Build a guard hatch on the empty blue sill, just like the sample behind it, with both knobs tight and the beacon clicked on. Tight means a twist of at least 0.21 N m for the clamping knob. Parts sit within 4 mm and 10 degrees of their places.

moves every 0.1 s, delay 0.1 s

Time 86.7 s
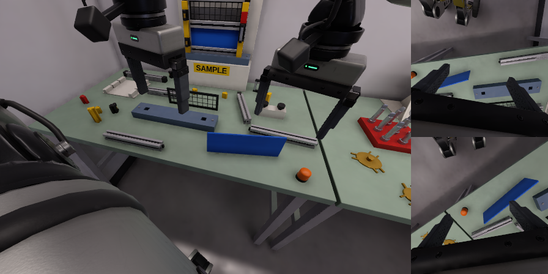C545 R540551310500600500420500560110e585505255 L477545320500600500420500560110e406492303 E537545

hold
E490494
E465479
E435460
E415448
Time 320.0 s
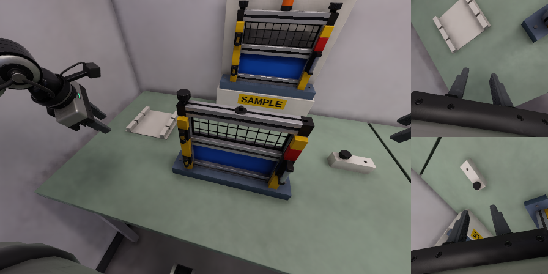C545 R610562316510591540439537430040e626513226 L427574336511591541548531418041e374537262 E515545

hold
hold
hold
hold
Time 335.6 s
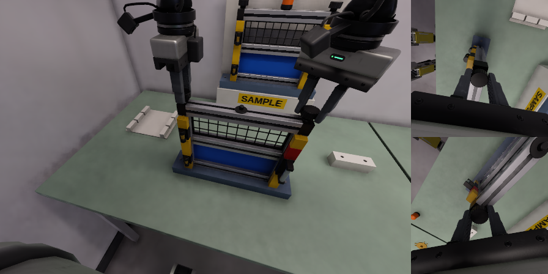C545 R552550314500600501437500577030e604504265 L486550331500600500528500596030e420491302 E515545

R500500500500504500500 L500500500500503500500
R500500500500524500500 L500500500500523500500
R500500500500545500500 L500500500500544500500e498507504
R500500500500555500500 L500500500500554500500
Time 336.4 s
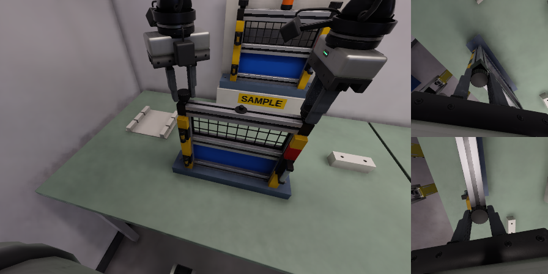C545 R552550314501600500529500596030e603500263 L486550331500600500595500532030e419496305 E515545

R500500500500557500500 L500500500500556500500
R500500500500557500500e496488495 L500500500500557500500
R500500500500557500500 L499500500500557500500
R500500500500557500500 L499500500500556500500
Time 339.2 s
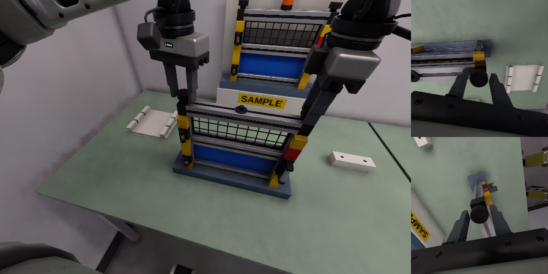C545 R552550314499600500481500402040e593481256 L486550331500600500407500536040e419512312 E515545

R500500500500444499500 L500500500500445500500e499491497
R500500500500443500500 L500500500500444500500
R500500499500443500500 L500500500500443500500
R501500500500443500500e507512504 L500500500500444500500
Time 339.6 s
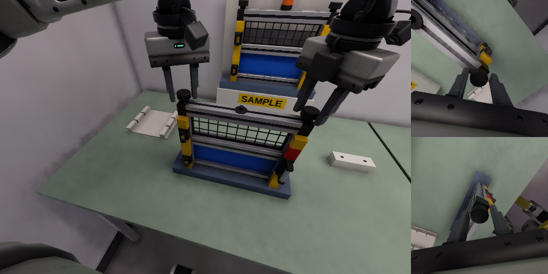C545 R552550314499600500552500415040e597486258 L486550331500600500406500465040e418510311 E515545

R500500500500443500500 L500500500500444500500
R500500500500443500500 L500500500500444500500e500490496
R500501500500443500500 L500500500500444500500
R500500500500443500500 L500499500500444500500
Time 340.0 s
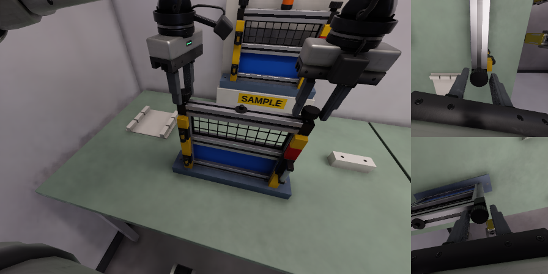C545 R552550314500600499599500483040e600491260 L486550331500600500464500407040e418506310 E515545

R500500500500443500500e504509504 L500500500500444500500
R500500500500443500500 L500500500500443500500
R500500500500443500500 L500500500500443500500
R500500500500443500500 L500500500500444500500e500490495
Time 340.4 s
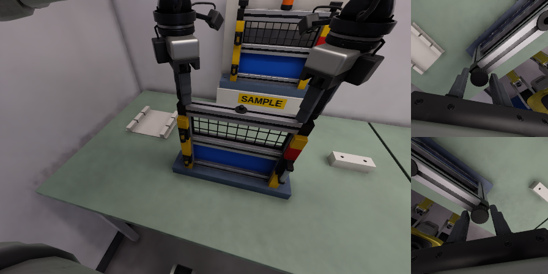C545 R552550314501600500570500571040e602498263 L486550331500600500555500416040e418503308 E515545

R500500500500443500500 L500500500500444500500
R500501500500443500500e502508503 L500499500500444500500
R500501500500443500500 L500500500500444500500
R500500500500443500500 L500500500500444500500
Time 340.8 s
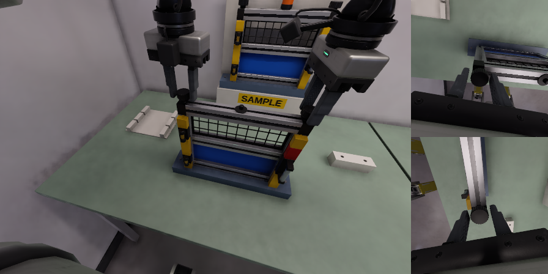C545 R552550314501600500493500600040e603501264 L486550331500600500599500485040e419499306 E515545

R500500500500443500500 L500500500500444500500e502489495
R500500501500456500500 L500500500500444500500
R500500500500479500500 L500500500500444501500
R500500500500495500500 L500500500500443501500
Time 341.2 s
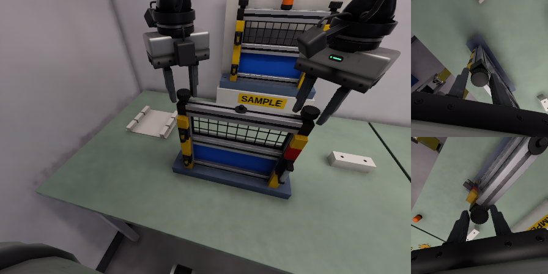C545 R552550314500600501438500578040e604505265 L486550331500600500584500555040e419495304 E515545

R500500500 L500500500500443500500
L500500500500456500500e502490494
L500500500500479500500
hold
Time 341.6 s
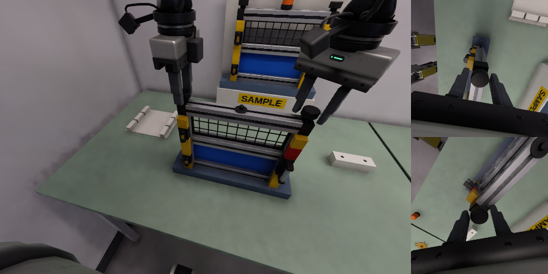C545 R552550314500600500437500577040e604505265 L486550331500600500527500596040e420491302 E515545

hold
hold
R500500500500500500460 L500500500500500500460
hold
hold
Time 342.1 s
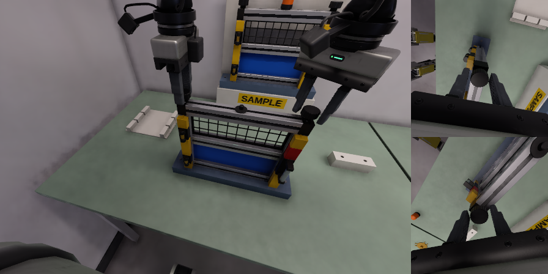C545 R552550314500600500437500578031e604505265 L486550331500600500527500596030e420491302 E515545

hold
R500500500500512500500 L500500500500513500500
R500500500500535500500e498492498 L500500500500535500500
R500501500500551500500 L500500500500550500500
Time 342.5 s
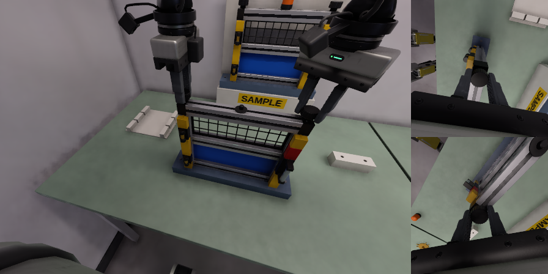C545 R552550314500600500448500586030e604503265 L486550331500600500541500591030e420492303 E515545

R500501500500556500500 L500500500500555500500
R500501500500557500500e497489496 L500500500500557500500
R500501500500557500500 L500500500500557500500
R500501500500557500500 L500500500500556500500e498508504
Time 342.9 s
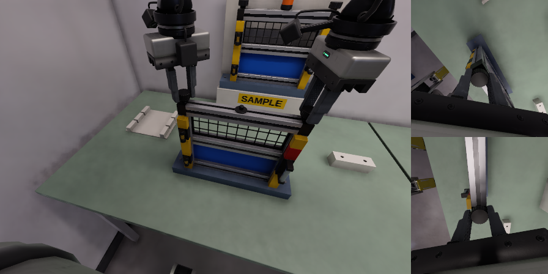C545 R552550314501600500529500596030e603499263 L486550331500600500595500532030e419497306 E515545

R500500500500557500500 L500500500500556500500
R500500500500557500500 L500500500500556500500
R500500500500557500500e496489495 L500500500500556500500
R500500500500558500500 L500500500500557500500
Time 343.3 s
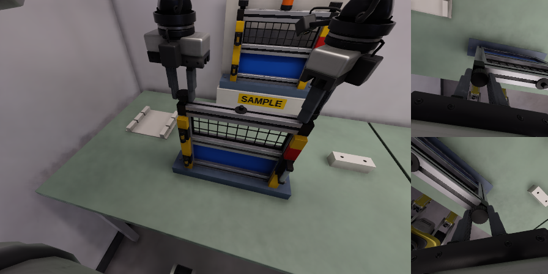C545 R552550314500600499591500542030e601495262 L486550331500600500587500451030e418501307 E515545

R500501500500558500500 L499500500500557500500e500507503
R500501500500557500500 L499500500500556500500
R500501500500557500500e494487495 L500500500500556500500
R500501500500557500500 L500500500500556501500
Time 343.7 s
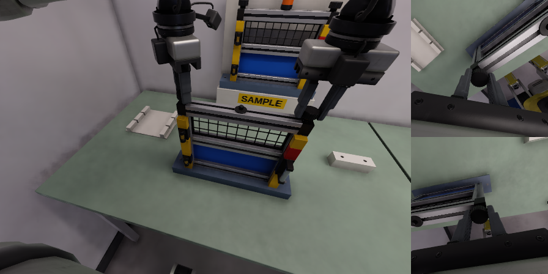C545 R552550314500600499591500459030e599490260 L486550331501600500522500402030e418505309 E515545

R500501500500557500500 L500500500500556501500
R500501500500557500500 L500500500500557500500e501506502
R500501500500557500500e489485494 L500500500500557500500
R500501500500557500500 L500500500500556501500
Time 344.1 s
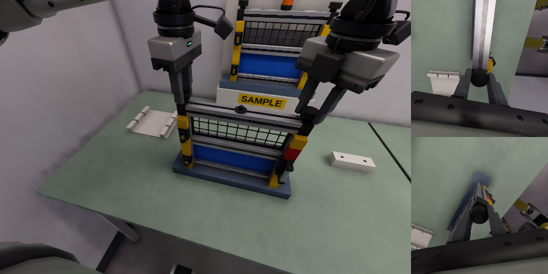C545 R552550314499600500529500404030e595484257 L486550331501600500442500419030e418508310 E515545

R500501500500557500500 L500500500500556501500
R500501500500544500500 L500500500500556500500
R500500500500521500500 L500500500500556500500e501505502
L500500500500557500500
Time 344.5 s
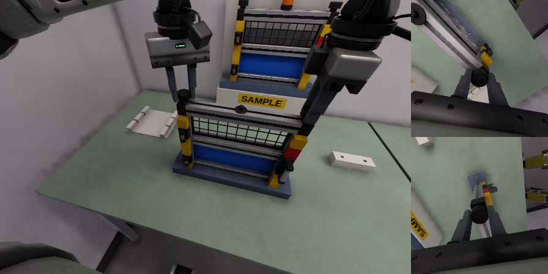C545 R552550314499600500460500409030e592480256 L486550331500600500401500489030e419511311 E515545

L500500500500557500500
R500500500500500500500 L500500500500544500500
L500500500500521500500
hold
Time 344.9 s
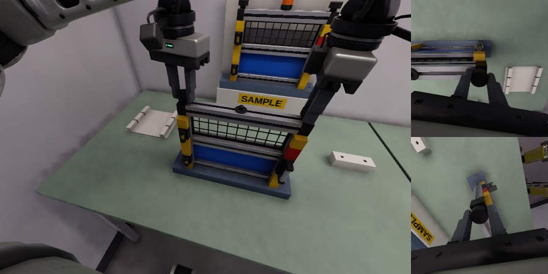C545 R552550314499600500458500409030e592480256 L486550331500600500417500556030e419513312 E515545

hold
R500500500500500500510 L500500500500500500510
hold
hold
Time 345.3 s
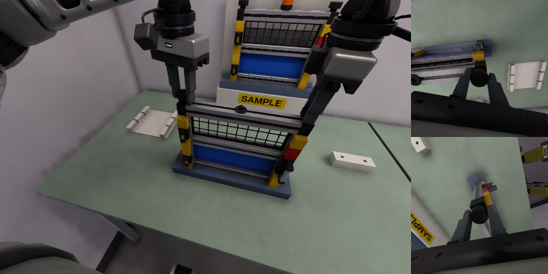C545 R552550314499600500458500409040e592480256 L486550331500600500418500557040e419513312 E515545

hold
R500500500500496500500 L500500500500496500500
R500500500500476500500 L500500500500477500500e499494498
R500500500500455500500 L500500500500456500500
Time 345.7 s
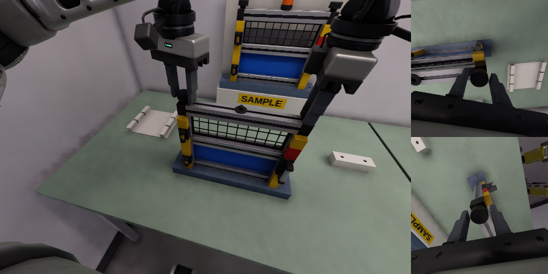C545 R552550314499600500460500408040e592480256 L486550331500600500416500555040e419513312 E515545

R500500500500446500500 L500500500500446500500
R500500500500444500500 L500500500500444500500
R500500500500443500500e508512505 L500500500500444500500e499492497
R500501500500443500500 L500500500500444500500
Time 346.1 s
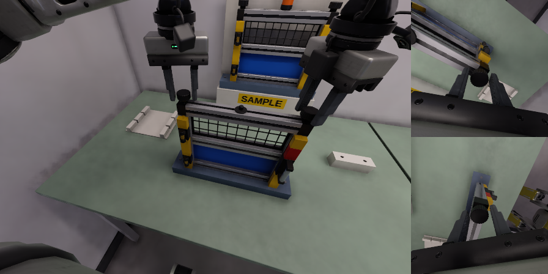C545 R552550314499600499543500410040e597487259 L486550331500600500403500475040e418510311 E515545

R500500500500443500500 L500500500500443500500
R500500500500443500500 L500500500500443500500
R500500500500443500500e505511503 L500500500500444500500e499491496
R500501500500443500500 L500500500500444500500
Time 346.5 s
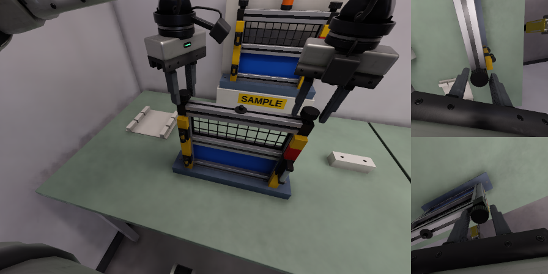C545 R552550314500600499596500472040e600492261 L486551331500600500455500411040e418507310 E515545

R500500500500443500500 L500499500500444500500
R500500500500443500500 L500500500500444500500
R500500500500443500500e504509503 L500500500500444500500e499491496
R500500500500443500500 L500500499500444500500
